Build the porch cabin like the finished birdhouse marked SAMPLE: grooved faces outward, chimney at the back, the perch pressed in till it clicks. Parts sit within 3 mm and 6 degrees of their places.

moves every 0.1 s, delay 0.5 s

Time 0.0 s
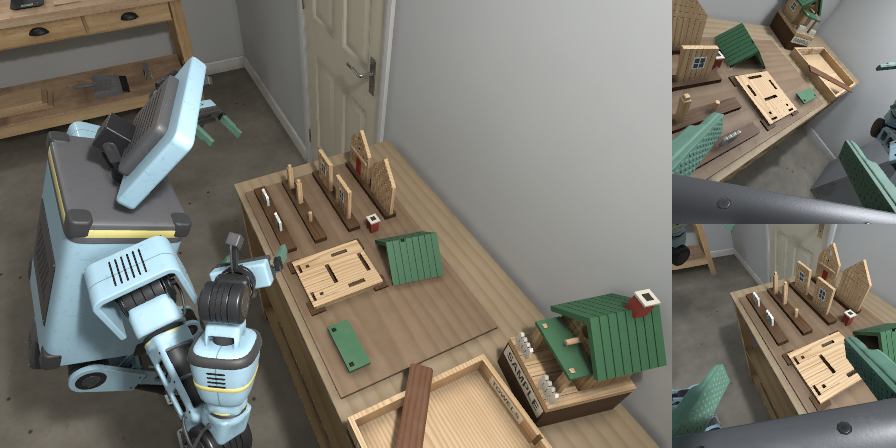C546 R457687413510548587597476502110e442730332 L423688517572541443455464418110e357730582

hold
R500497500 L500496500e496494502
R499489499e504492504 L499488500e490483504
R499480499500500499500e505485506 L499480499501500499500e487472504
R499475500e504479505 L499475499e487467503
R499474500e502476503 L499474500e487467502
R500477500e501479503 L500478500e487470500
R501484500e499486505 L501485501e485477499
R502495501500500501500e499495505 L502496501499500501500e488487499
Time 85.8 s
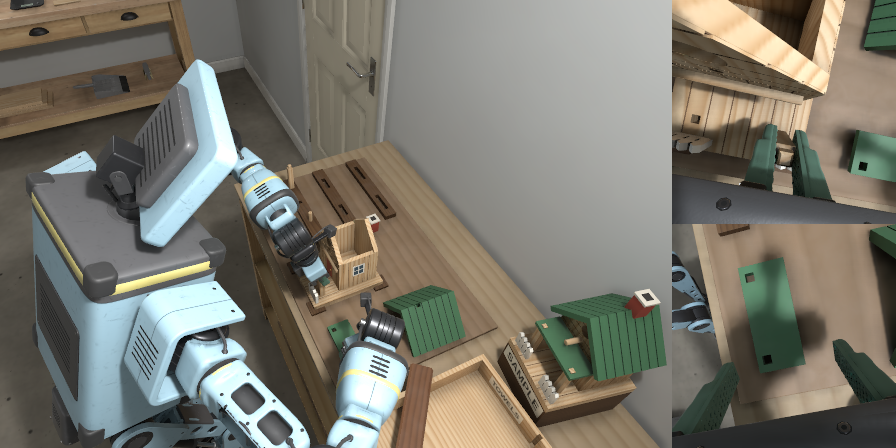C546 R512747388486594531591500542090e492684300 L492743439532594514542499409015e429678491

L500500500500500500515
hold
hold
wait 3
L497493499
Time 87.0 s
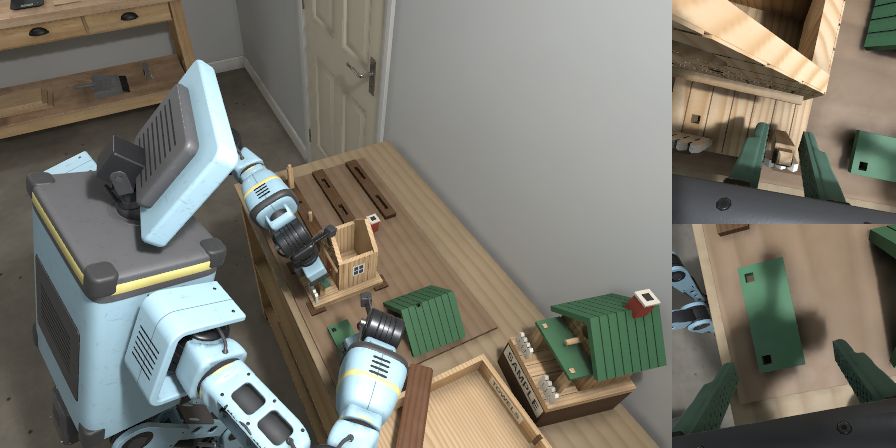C546 R512747388486594531591500542090e492684300 L491742439531594514542500409030e429677491

L488487546500500500500
L486496554500500500503
L485500558
L485500557e464500537
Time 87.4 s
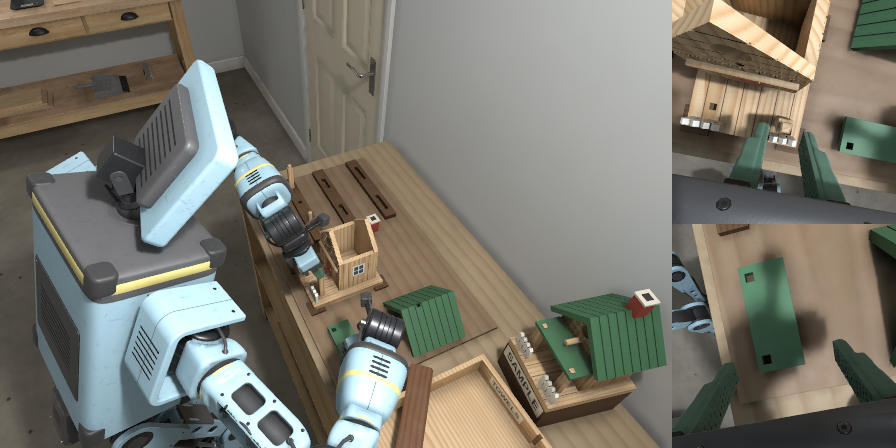C546 R512747388486594531591500542090e492684300 L487730438532594514542499409030e427671492

L486500557500500500503e463500533
L486500557500500500505
L485501558
L485501557
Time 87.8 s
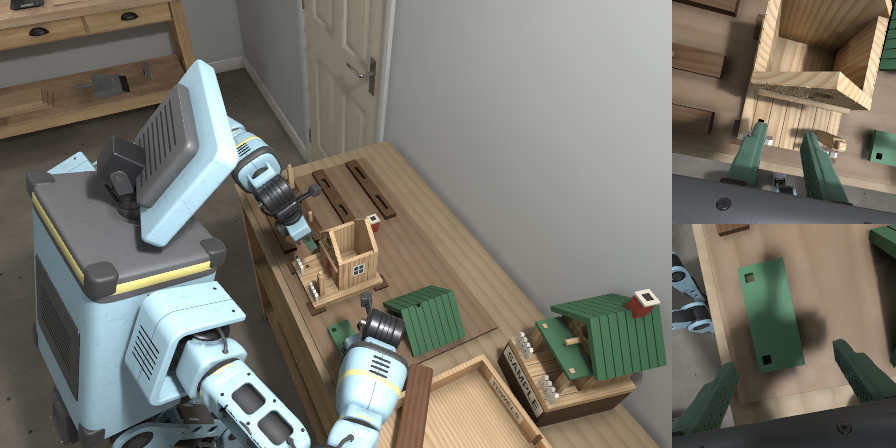C546 R512747388486594531591500542090e492684300 L481724461532594514542499409033e414668511

L485501557
L485502557501500501505
L485504557e466504514
L486506557e467505512
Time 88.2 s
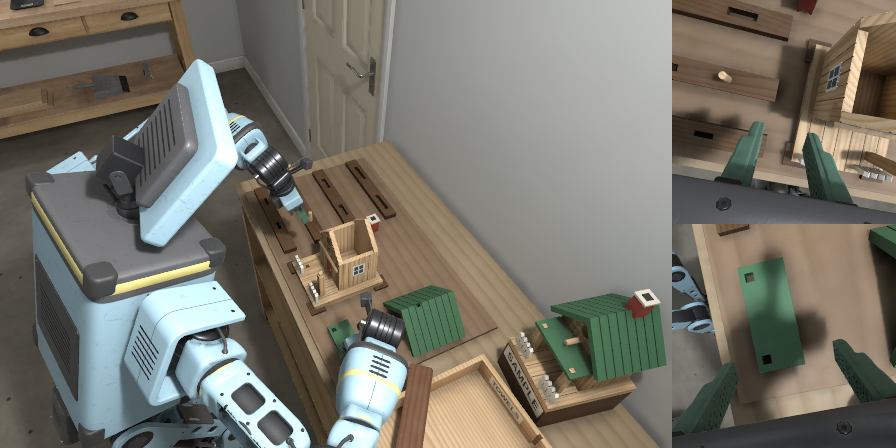C546 R512747388486594531591500542090e492683300 L475724486532594514542499409038e397669525

L486508557e470508510
L485511555e473510508
L486512551e477509506
L488511546
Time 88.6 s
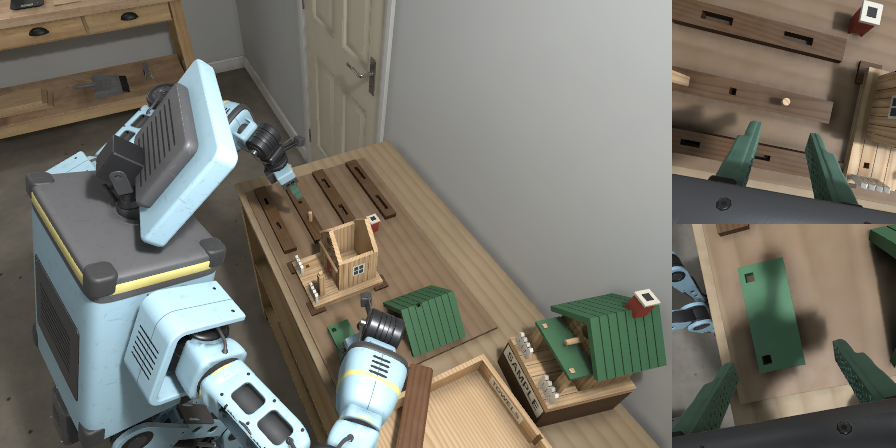C546 R512747388486594531591500542090e492684300 L469725511532594514541500409043e382672534

L491509536
L494506524
L497503512
L499500504
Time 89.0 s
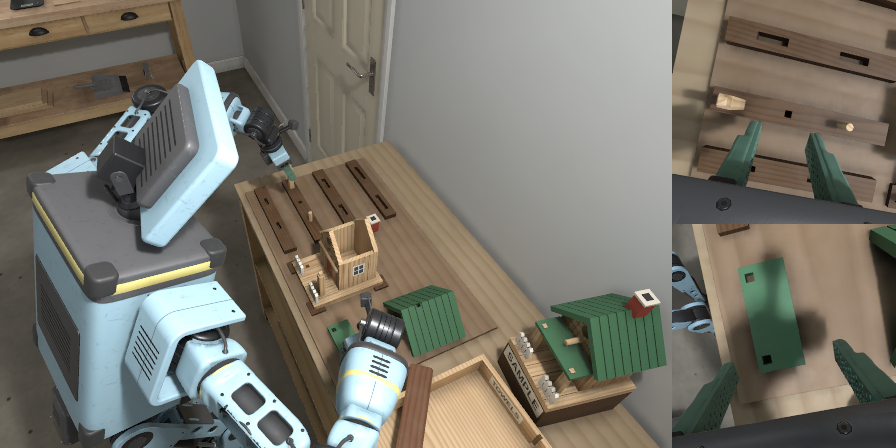C546 R512747388486594531591500542090e492684299 L463729534532594514541499409043e370676537

hold
hold
L503506500
L505513502500500500495
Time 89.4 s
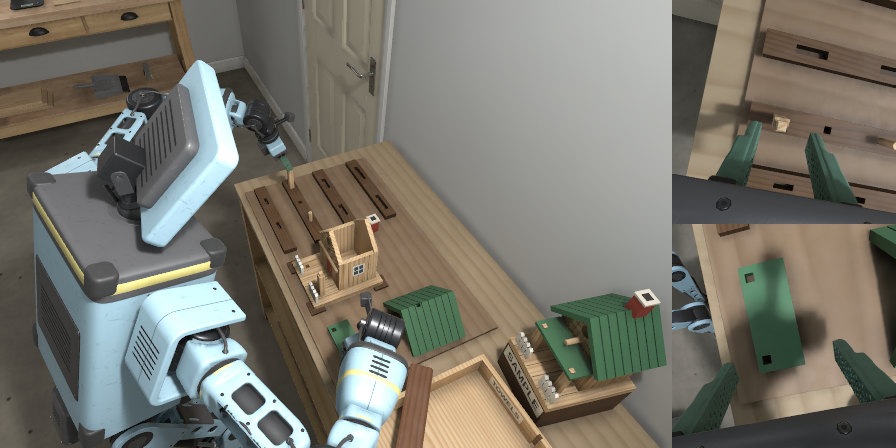C546 R512747388486594531591500542090e492684299 L460732546532594514541500409043e367678538

L507520503
L508521503500500500492
L507519502
L505514502
L502507501
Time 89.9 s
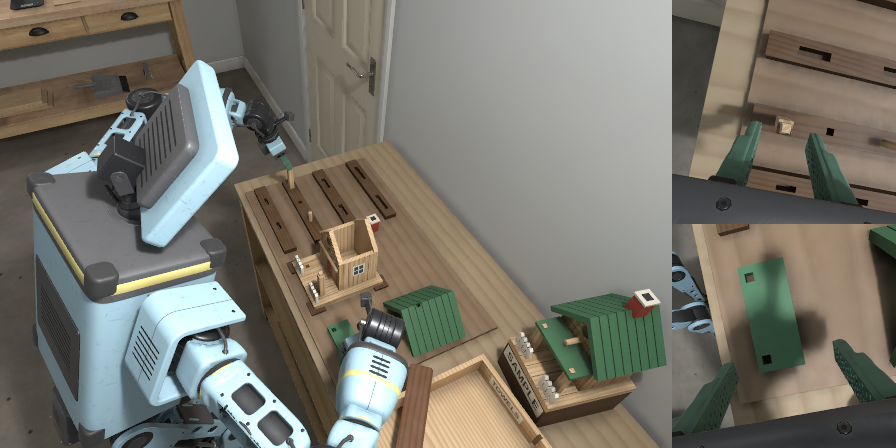C546 R512747388486594531591500542090e492684299 L461734546532594514542500409043e368679538

hold
hold
L500500500500500500470
hold
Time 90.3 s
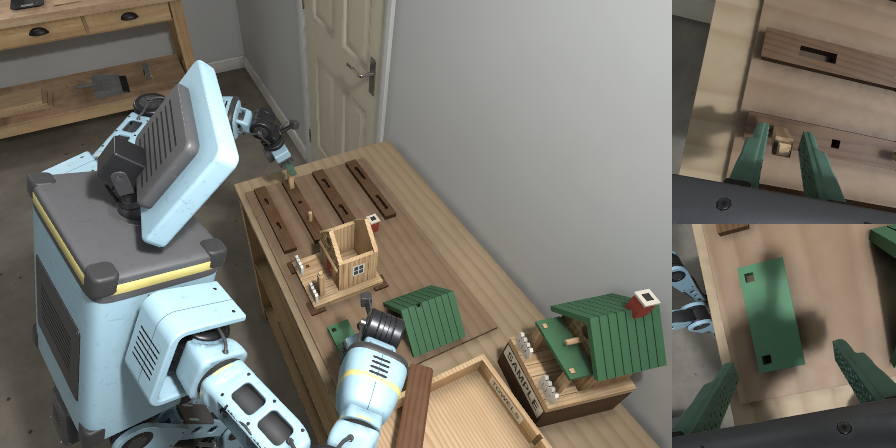C546 R512747388486594531591500542090e492684300 L464742547532594514542500409030e371683538

hold
hold
hold
hold
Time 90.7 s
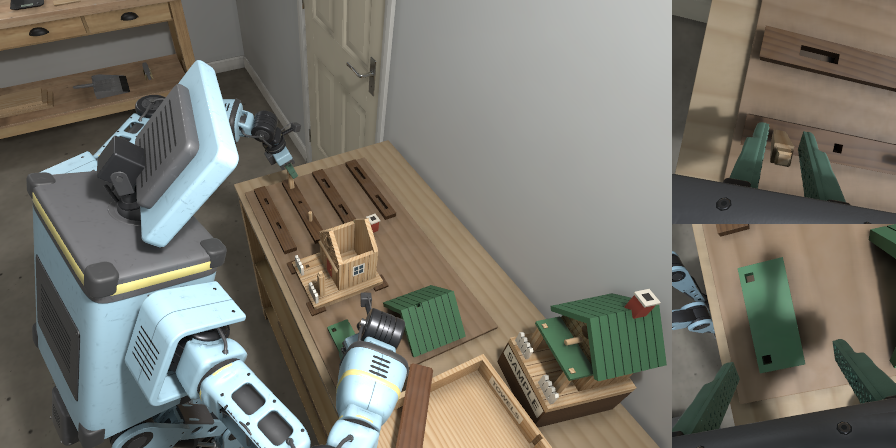C546 R512747388486594531591500542090e492684300 L464743548532594514542500409026e371683538

L500492500
L500484499
L502479491
L504480479e505486498
L508486464
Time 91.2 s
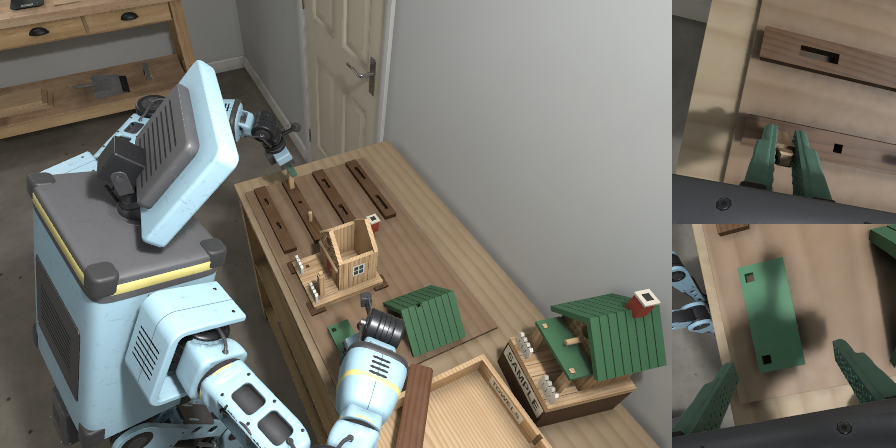C546 R512747388486594531591500542090e492684300 L464743548532594514542500409015e371683538

L511495452
L512502446
L512500446
L511500446
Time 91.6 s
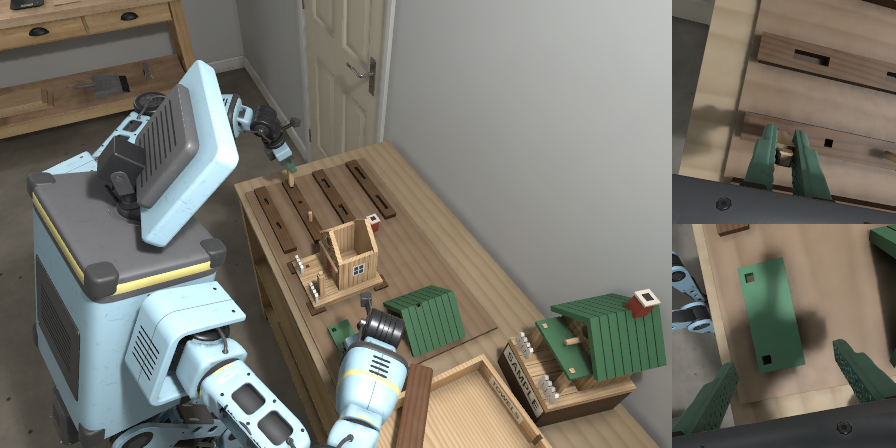C546 R512747388486594531591500542090e492684300 L465735543532594514541500409015e372679537

L511500446e527493490
L512500445
L512500446
L512500446
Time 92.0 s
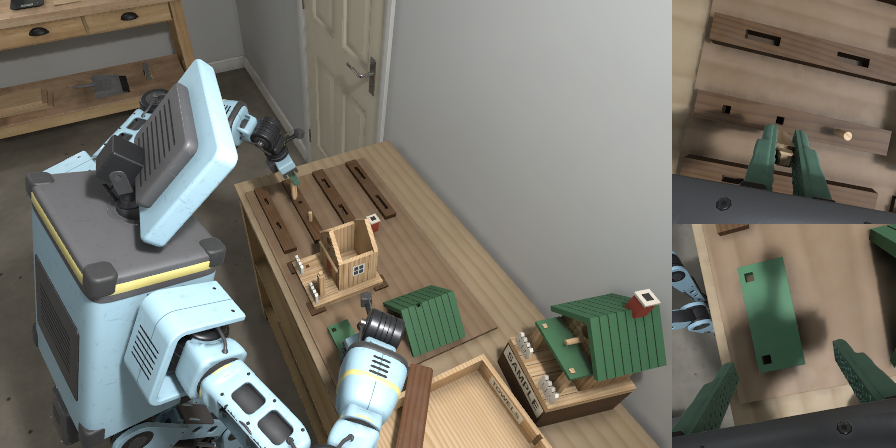C546 R512747388486594531591500542090e492683300 L469734521532594515542500409015e379678535

L511501446
L511500446
L511500447e534497475
L510501452e531495474
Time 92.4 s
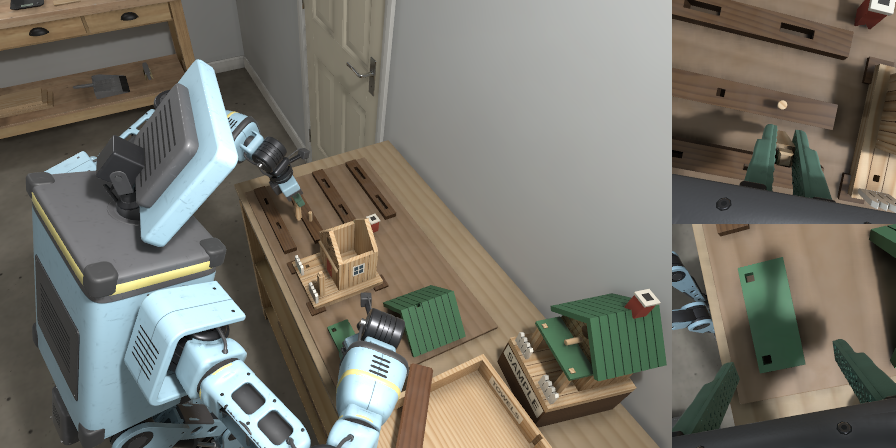C546 R512747388486594531591500542090e492684300 L473734501532594514542500409015e389676531

L508503460
L505507475
L503512488499500500500
L501508496
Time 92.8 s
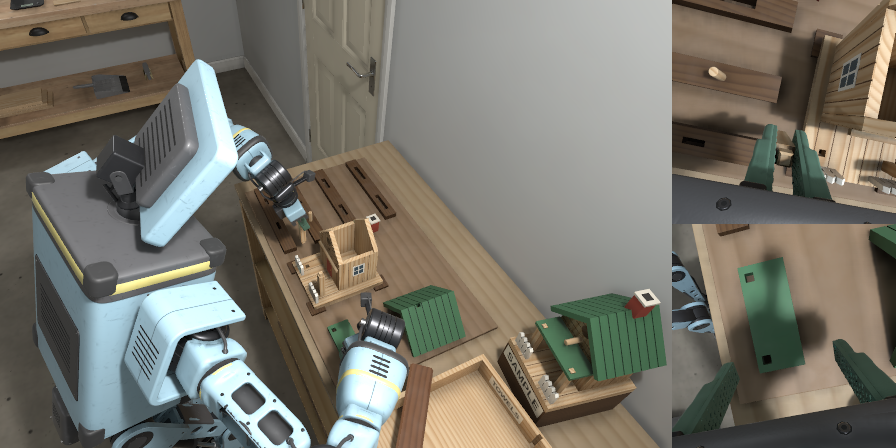C546 R512747388486594531591500542090e492684300 L478735475531594514542500409015e407675519

L500503499
hold
hold
L500501500
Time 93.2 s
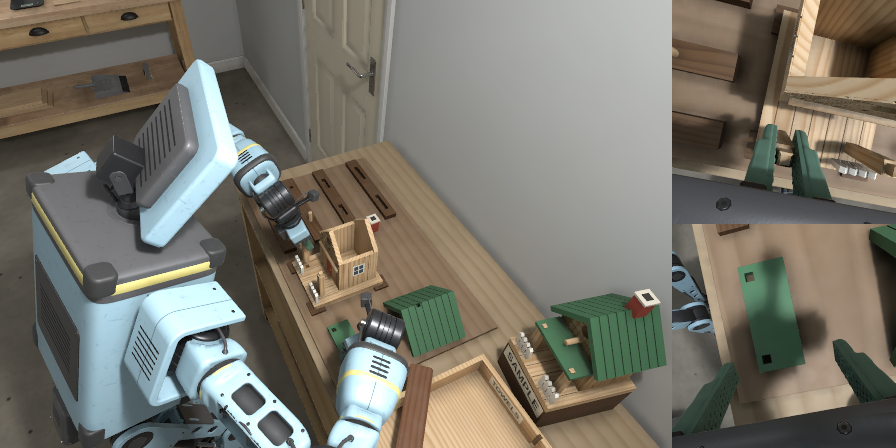C546 R512747388486594531591500542090e492684300 L481738463531594514542500409015e414676512

L501503500
L501504500500500499500
L500505500
L500505500
L500505500
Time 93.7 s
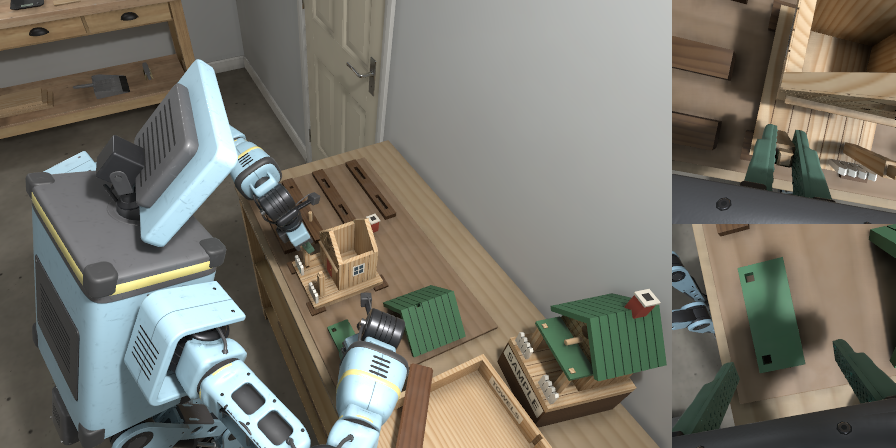C546 R512747388486594531591500542090e492684300 L481739463531594514542500409015e415677512

L500505500
L500507500
L500509500
L501507500
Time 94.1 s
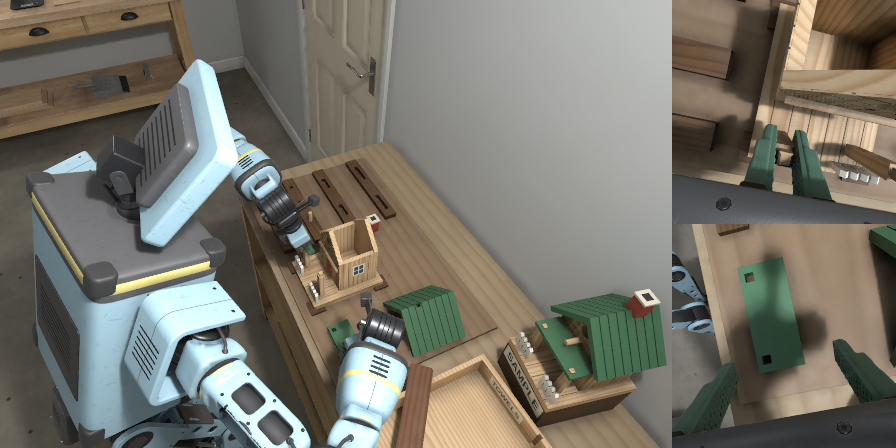C546 R512747388486594531591500542090e492684300 L481740463532594514542499409015e415678512

L500503500
L500502500
hold
hold
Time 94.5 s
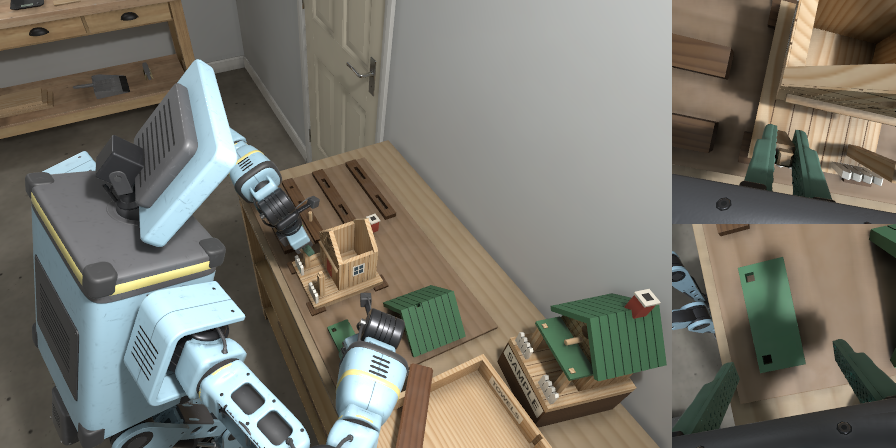C546 R512747388486594531591500542090e492684300 L481743463532594514542499409015e415679512

L500500500
hold
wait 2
L500500500500500500515
hold
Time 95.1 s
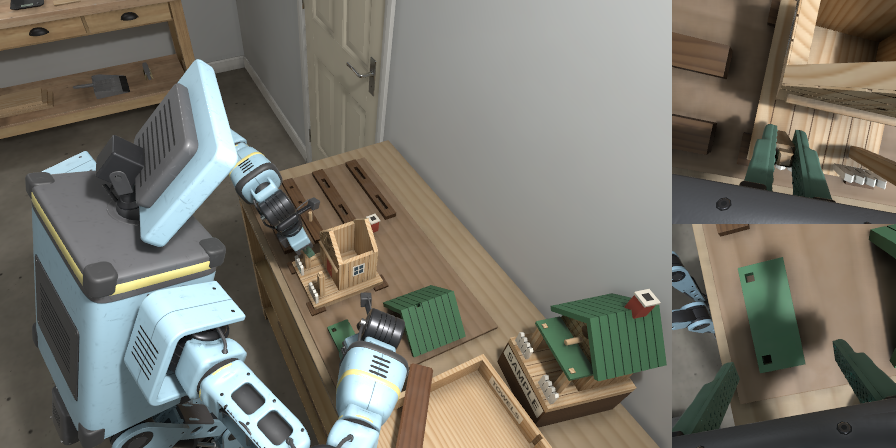C546 R512747388486594531591500542090e492684300 L481743463532594514542499409015e415679512

hold
hold
hold
hold
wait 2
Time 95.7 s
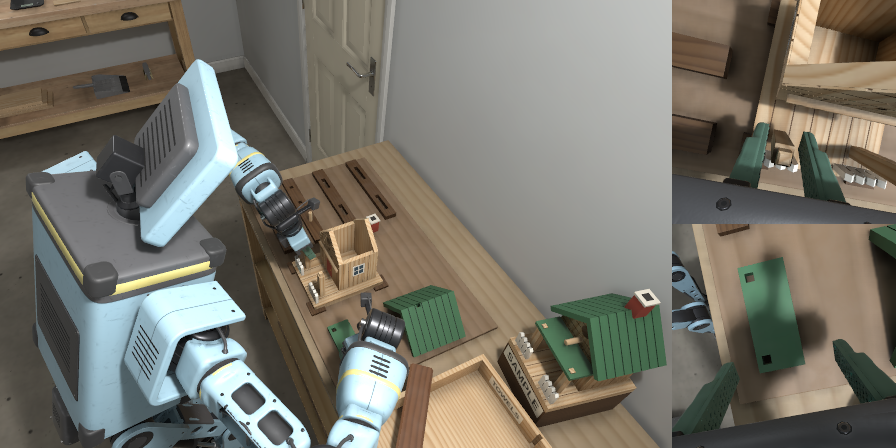C546 R512747388486594531591500542090e492684300 L481743463532594514542499409030e415679512

R496507503
R493516506500501500492
R492524508
R493527509500500500486
R494524508
R496518506
R499509503
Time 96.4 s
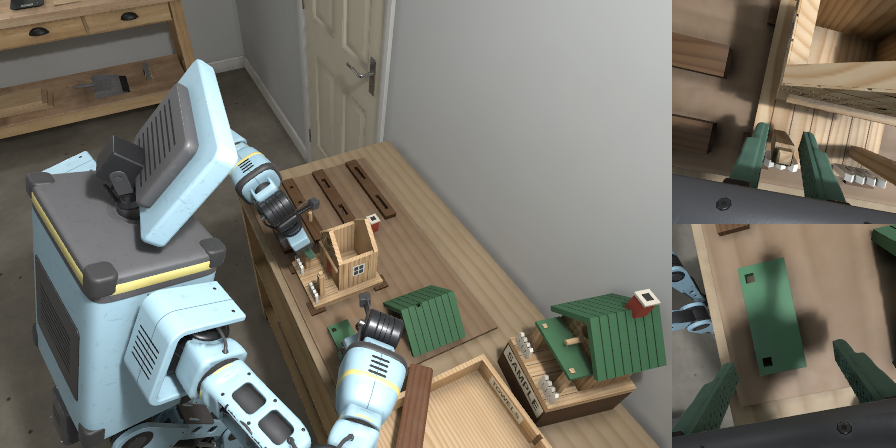C546 R511750389486594531591500541086e493684300 L481743463532594514542499409030e415679512

hold
hold
R500500500500500500460
R500500500500500500460
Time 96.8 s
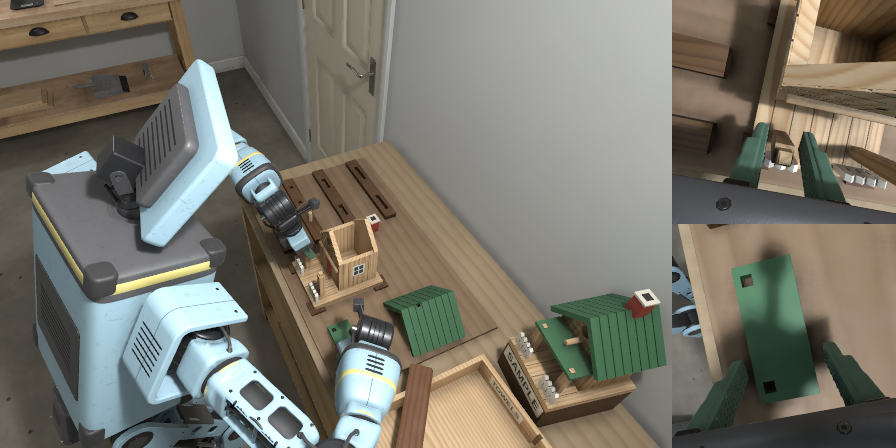C546 R508760392486594531591500541072e496688303 L481743463532594514542499409030e415679512

R500500500500500500460
R500500500500500500490
R500500500500500500490
R500500500500500500490
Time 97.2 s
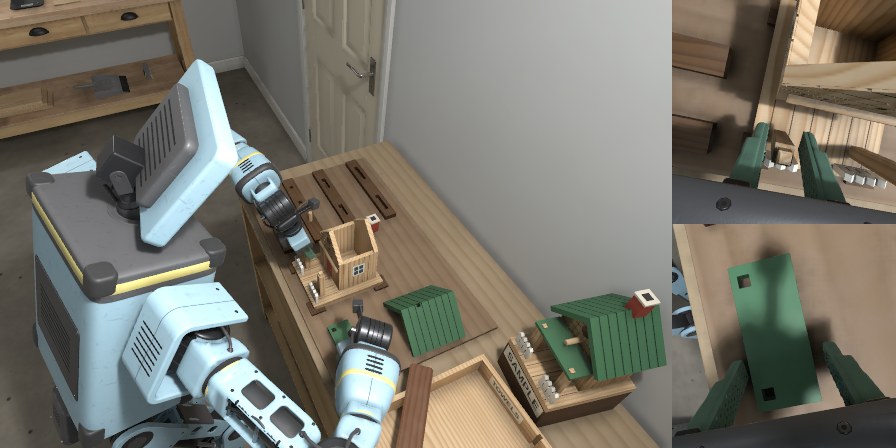C546 R508761393486594531591500541064e496689304 L481743463532594514542499409030e415679512

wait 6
L497492499
L494483497499500500500
L490470496497501499500
R500499500 L487464496492502498500
R498493501 L490474498482503496500
R494486503 L495490501473504494500
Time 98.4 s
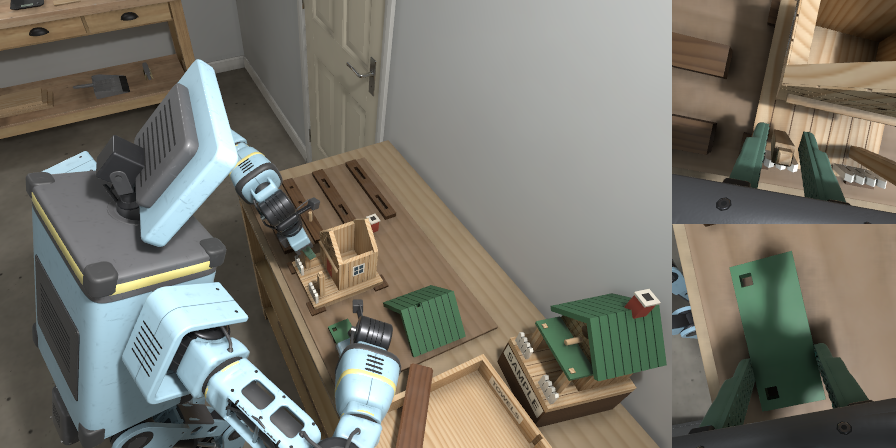C546 R508761393486594531591500541057e496689304 L481743462532594514542499409030e415679512

R484482508 L497498504469505492500
R473480514 L497498504468506491503e455538527
R464478519 L496498503468506491500
R460476523 L496497503468506491500
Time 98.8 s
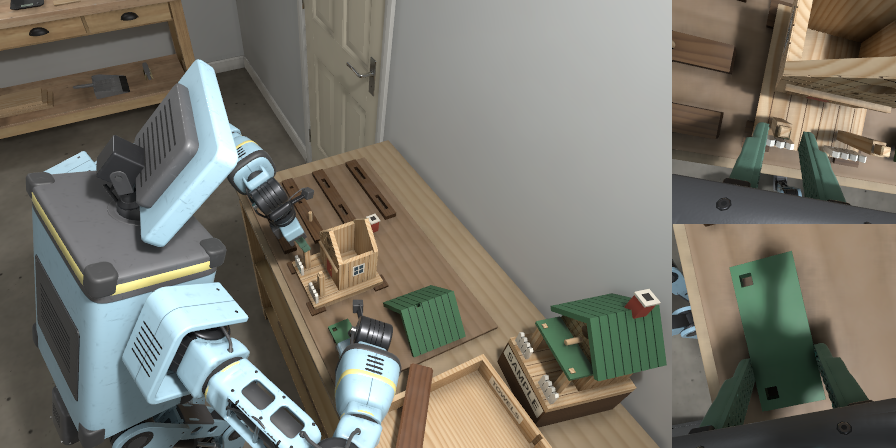C546 R508760392486594531591500541057e496688303 L476730461535594505539490409030e407676519

R463474530 L497496504468506492500
R469473536 L497494506469506492503
R475472540e528515550 L496494506469506491500
R478472542e527510557 L496494506468505491500
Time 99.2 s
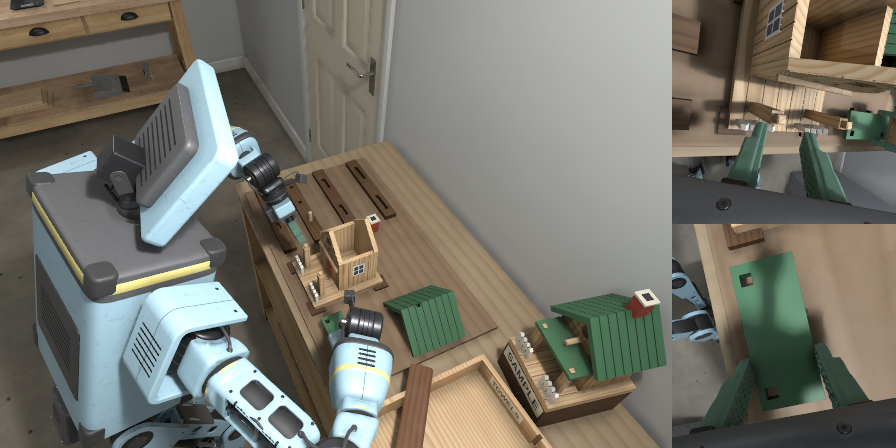C546 R500752397486594531591500541057e497689305 L475728462543581461529447420033e389692531

R485472544 L496494506470505492500
R493474546 L496493506473505492500
R499478543 L496494505479504494500
R501482536 L497496504485503496500
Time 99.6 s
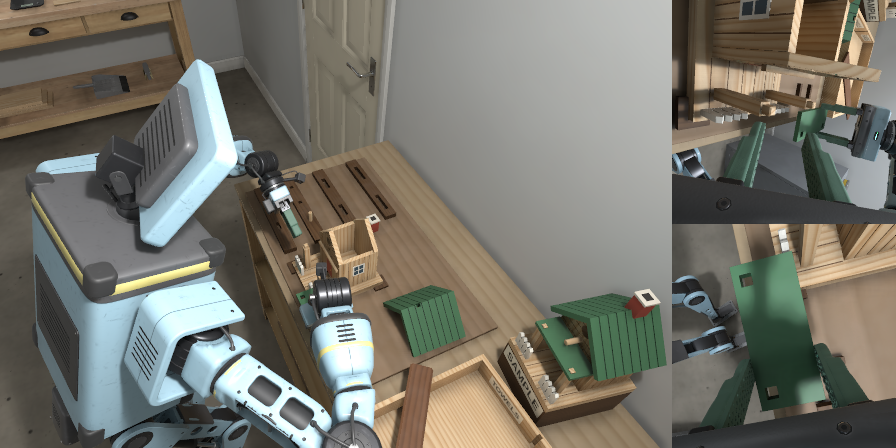C546 R487742408486594531591500541057e504694315 L473726464546554429517417447036e379707532

R502486527
R501491518 L500500499498500499500
R501496509
hold
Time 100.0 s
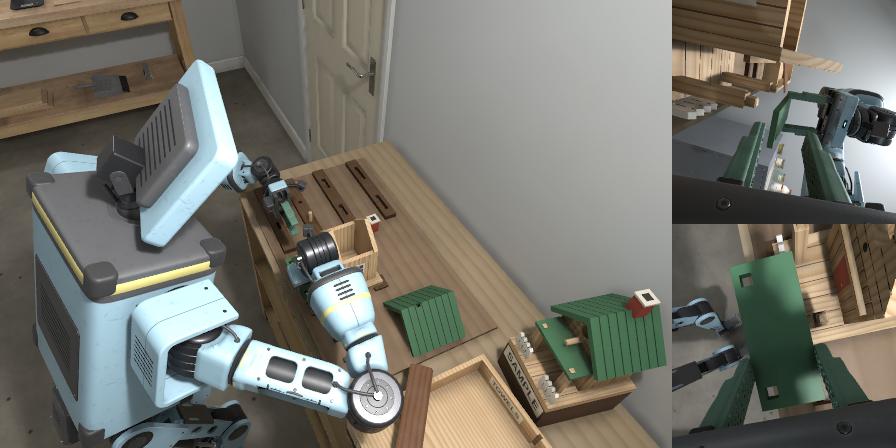C546 R481730430486594531591500541057e516697346 L471723468543509410502400491036e372729524

hold
hold
L504499494
L509498488500500500495
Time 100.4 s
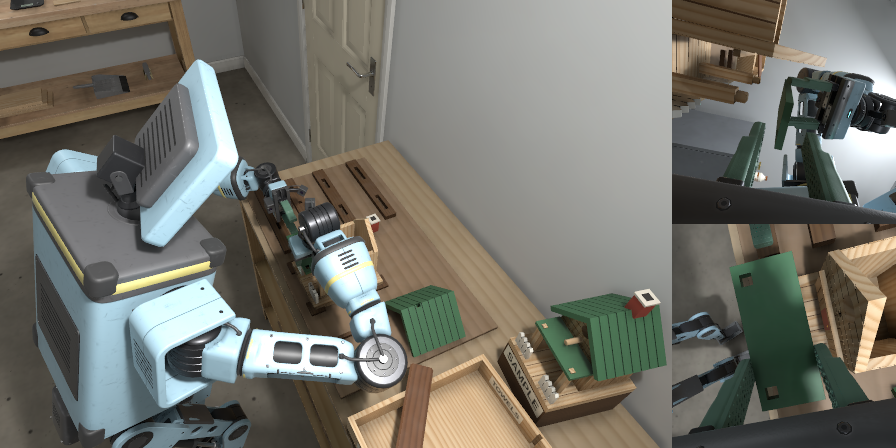C546 R482724440486594531591500541057e517696356 L471723468542500409499400500036e372731522

L512498482
L513498478500500500492
L511499480
L507499486
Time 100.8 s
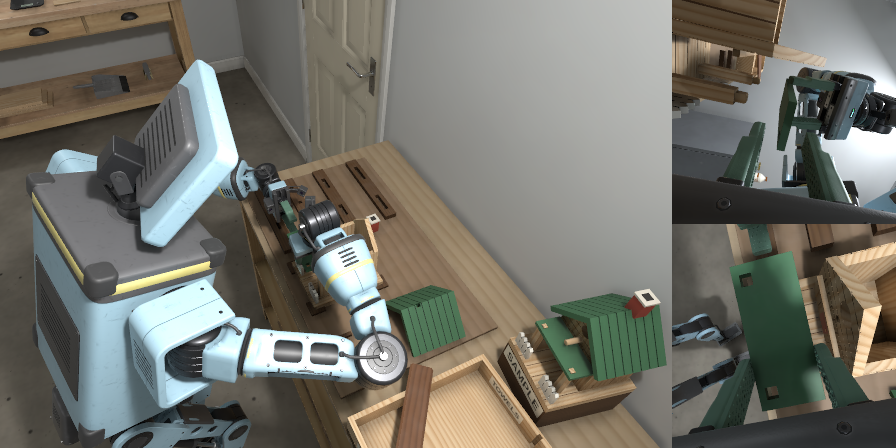C546 R482724441486594531591500541057e517696355 L472722468542500409499400500036e373731522

L504500493
L501500497
hold
L499500500500500500476
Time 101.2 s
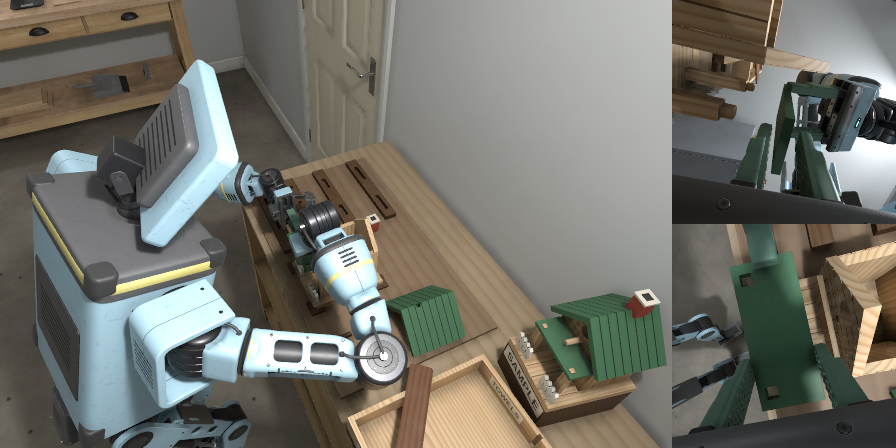C546 R482724440486594531591500541057e517696355 L477722459542500409499400500024e378732520

hold
hold
hold
R500500500
hold
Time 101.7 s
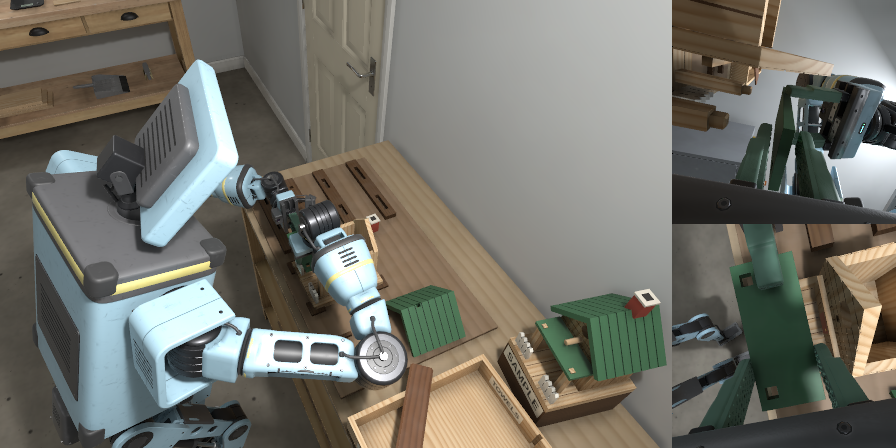C546 R482724440486594531591500541057e517696355 L477722457542500409499400500024e379732519

hold
R500500500500500500519
L500500500500500500500
hold
hold
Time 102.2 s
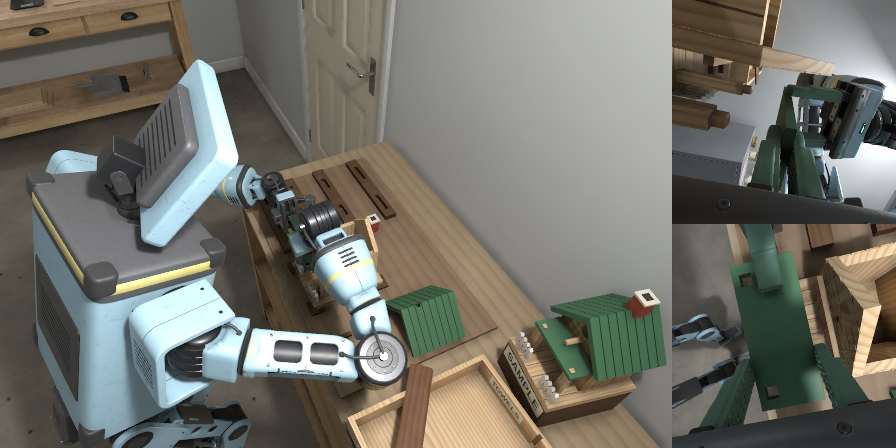C546 R482724440486594531591500541057e517696355 L477722457542500409499400500009e379732519

hold
hold
R501492497
R502483494
R505472491
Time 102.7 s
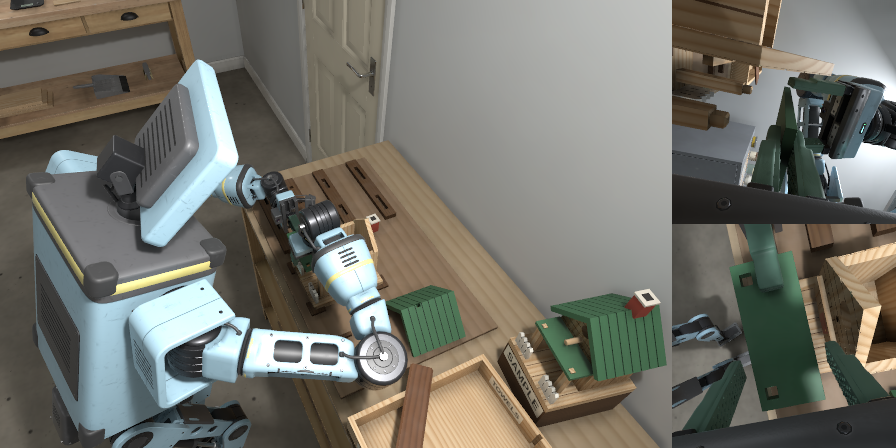C546 R482724440486594531591500541076e517696355 L477722457542500409499400500009e379732519

R507467488503500502500 L501501501
R513480490512500506500 L505504503
R520498492522499511500e488511437 L509508504
R523510494527499513500 L513513506
R523513495528500513500 L515516507
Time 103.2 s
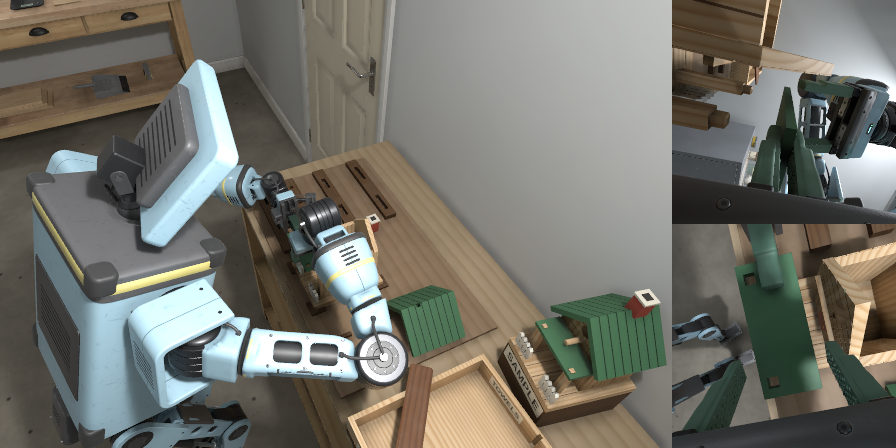C546 R483718438486594531591500541076e518693354 L477722457542500409499400500009e379732519

R520514496525500512500 L511516506
R518512497522500510500 L506514503
R515508498518500507500 L502508502
R511506498513500505500
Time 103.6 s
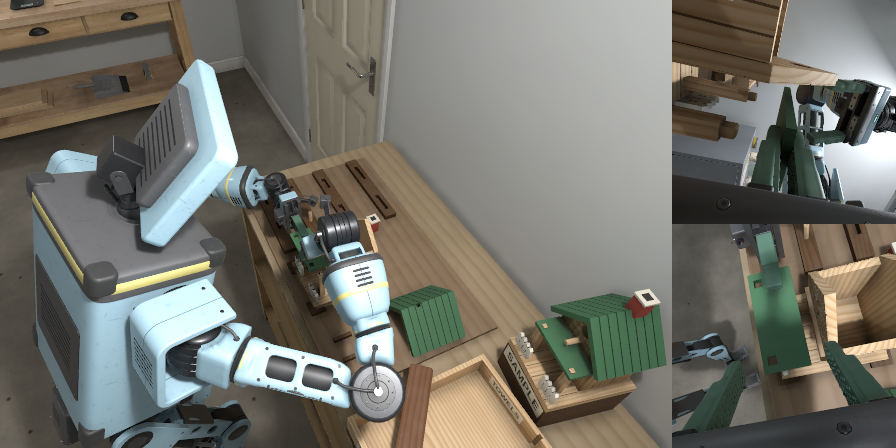C546 R490714434474579555591500542076e513696332 L481725459542500409499400500009e382733517

R505503499 L500500500
R501502500502500501500
hold
hold
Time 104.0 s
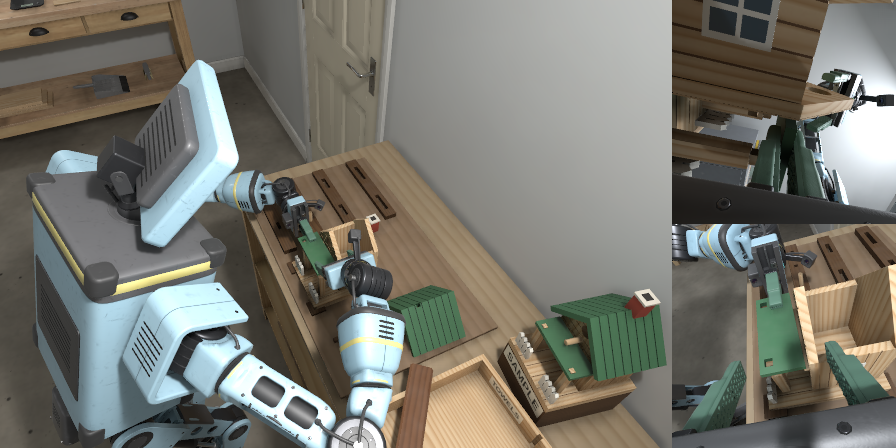C546 R498719433465553577591500542076e504698315 L484731461542500409499400500009e385735515

hold
L501501500
L502502501500501500500
L502502501
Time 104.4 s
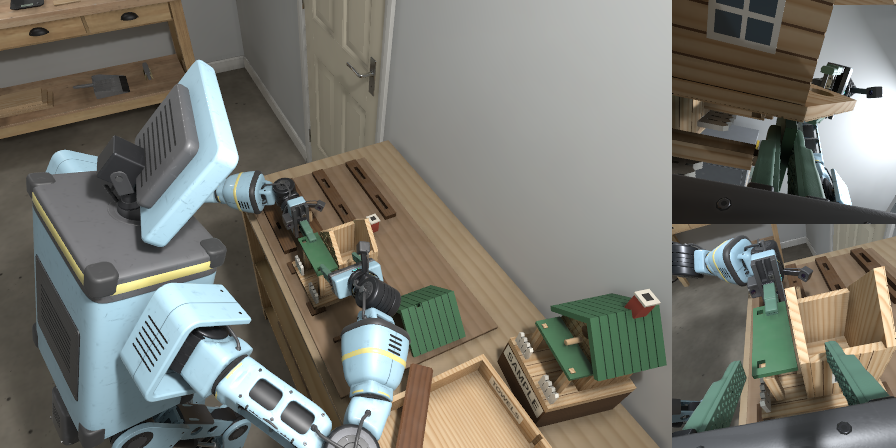C546 R499720433463547580591500542076e503698313 L484731461542500409499400500009e385735515

L502502501
L501503500
L500505500
L500505500
L500505500
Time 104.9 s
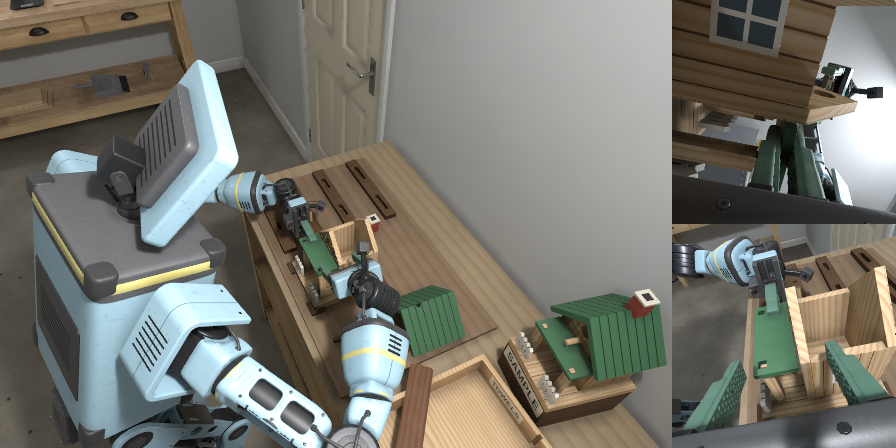C546 R499720432463547580591500542076e503698313 L485731461541500409499400500009e386735514

L500504500
L500505499
L500504499
L500504500
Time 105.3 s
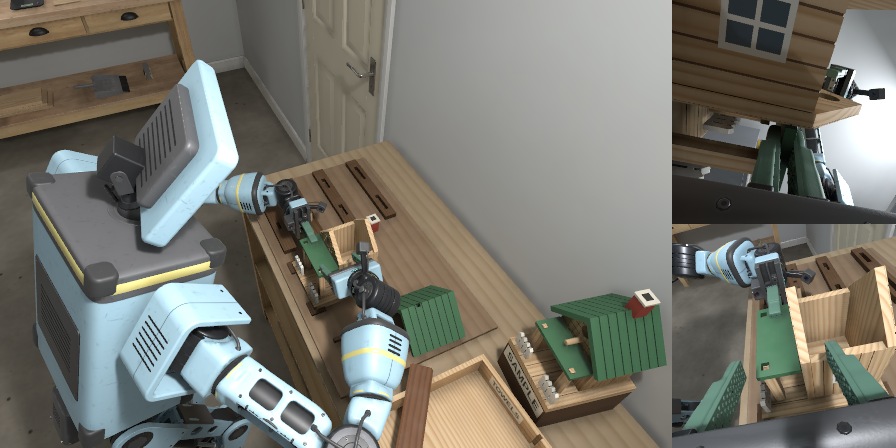C546 R499720433463547580591500542076e503698313 L485733461541500409499400500009e386735514

L500503500
hold
hold
L500502500500500500514
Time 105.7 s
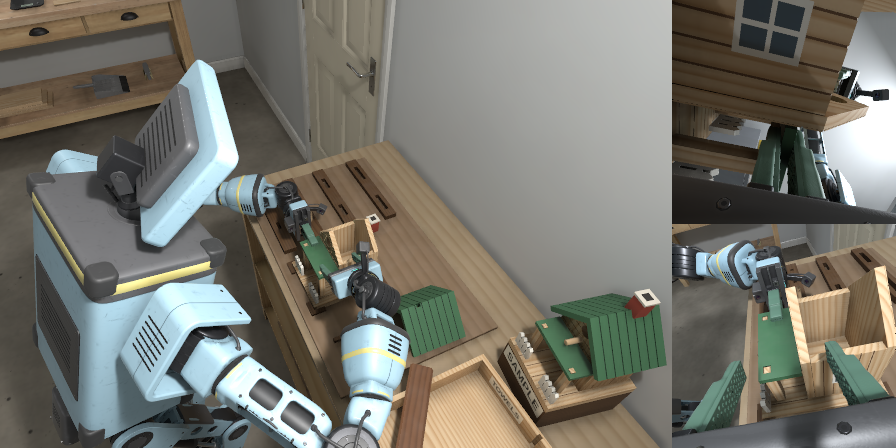C546 R499720433463547580591500542076e503698313 L485735461541500409499400500009e386736513

hold
hold
hold
hold
hold
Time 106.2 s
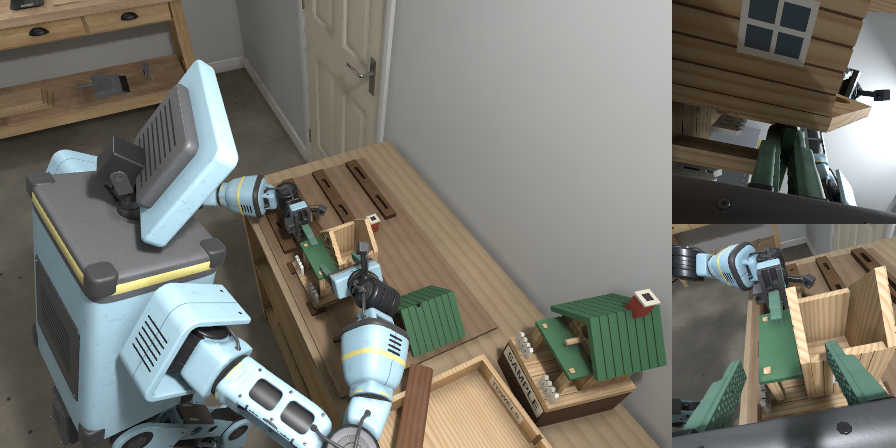C546 R499720432463547580591500542076e503698313 L485735461541500409499400500009e386736513

L496500508
L492500518
L487500529501500499500
L484499536503502497500
L487496537509505491500
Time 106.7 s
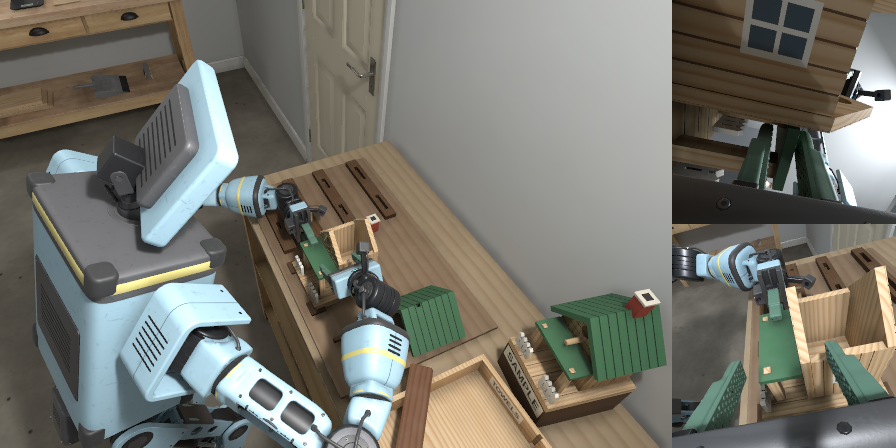C546 R499720433463547580591500542076e503698313 L485736461541499409499400500023e386736513

L492494533516508484503
L496493529520510480500
L497495526521510479505
L498498526521510479500
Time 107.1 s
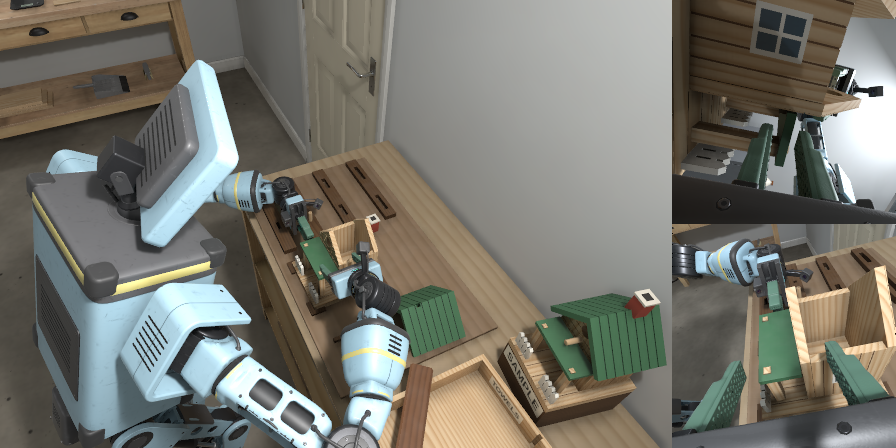C546 R499720433463547580591500542076e503698313 L480736472540501408497400498023e382734517

L498501527521510479503
L498502527521510479500
L499504527521510479504
L499509526521510479500
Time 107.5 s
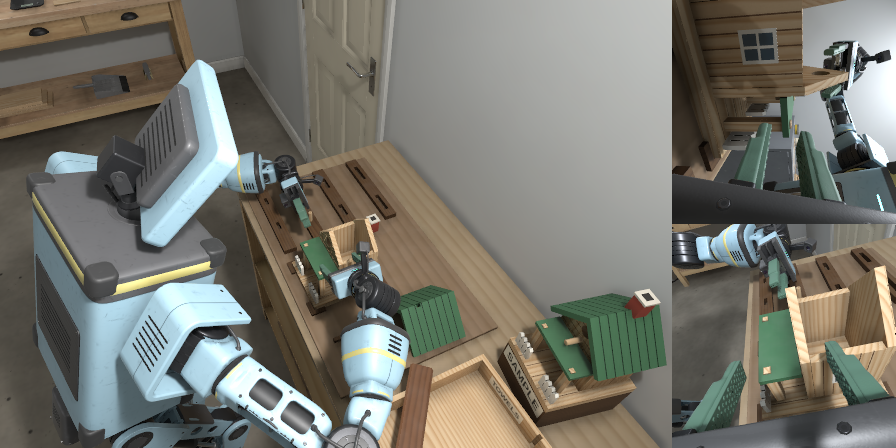C546 R499720432463547580591500542076e503698313 L478733485531516406469408475030e386726520

L499514525521510479503
L500518523521509479500
L500521521521509480500
L500522518520509481500
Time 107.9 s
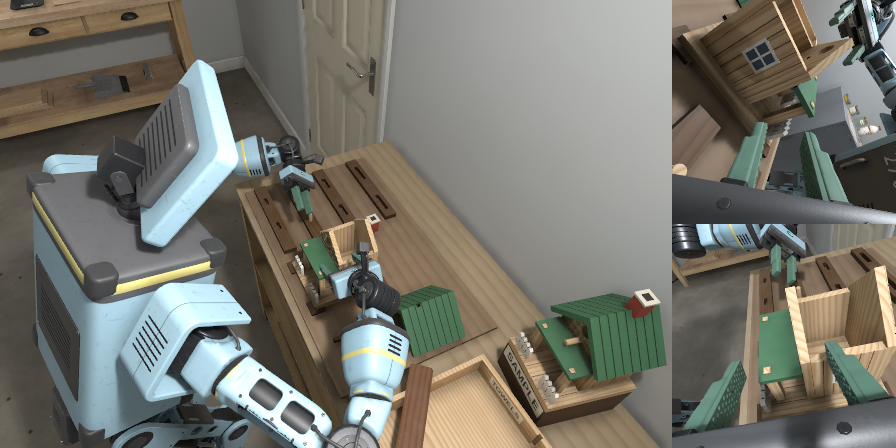C546 R499720433463547580591500542076e503698313 L477734497525536410438435457037e390718523

L500518516517508483500
L501514513513506487500
L501510509509504491500
L500505504505503495500
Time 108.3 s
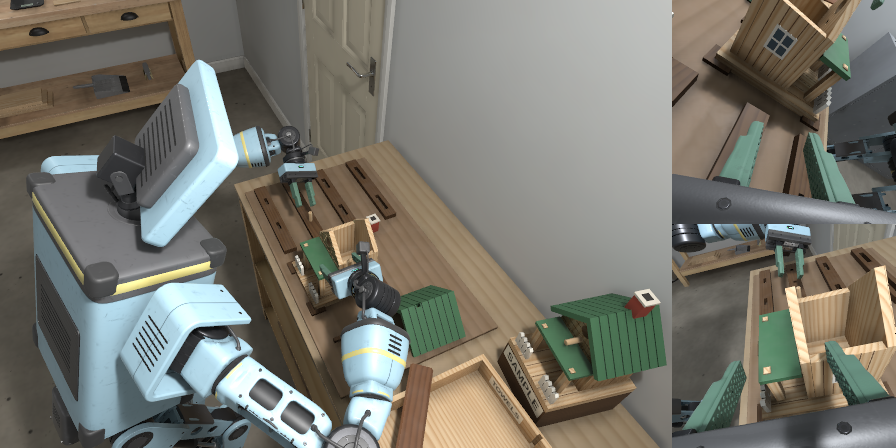C546 R499720433463547580591500542076e503698313 L477741507528554421417472452040e390716524

hold
L500499500500500500500
hold
L501501499500499500497
